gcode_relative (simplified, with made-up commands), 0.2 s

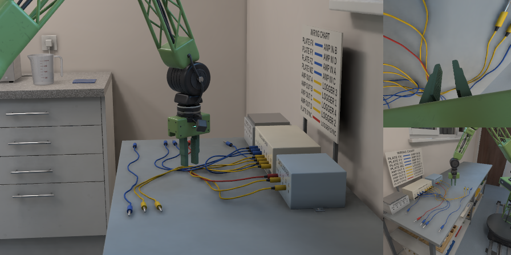R 766 -5 73, 0 0 -100, -100 -2 0, 24. Base. Camera -197 -1272 538, 59 77 -22, 79 -61 -1

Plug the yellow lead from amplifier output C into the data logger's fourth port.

G91 G1 X-52.3 Y-19.4 Z-1.0 A0.1 B0.0 C-8.1 S24.4
